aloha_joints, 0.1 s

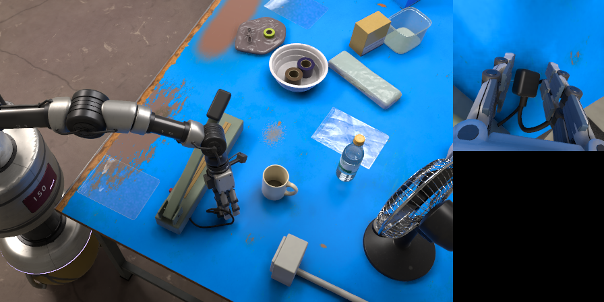R joints -19 76 39 -22 57 163, 723 149 46, 25 -25 -94, 67 -65 35, 46. Torso joints 8. Camera 954 -434 1376, -19 49 -85, 93 35 -1
[-0.326, 1.323, 0.687, -0.383, 0.996, 2.853, 0.39, 0.008]

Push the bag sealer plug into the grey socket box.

[-0.286, 1.311, 0.694, -0.261, 0.973, 2.839, 0.39, 0.008]
